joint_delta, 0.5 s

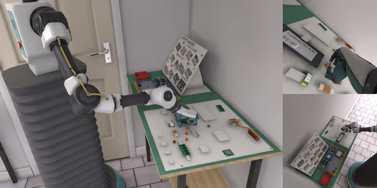R joints -8 43 86 21 -42 34, 413 -539 15, 6 -3 -100, 90 -42 7, 8, tips 17 30 106, 18 64 108, 6 43 74, -10 40 66, -21 39 60. Torso joints 436. Base. Camera -223 -1137 642, 49 74 -46, 81 -58 -7

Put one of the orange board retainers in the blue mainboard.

R521468455489522472499t500500501i500500500m500500500r500500500l500500500 B500500500
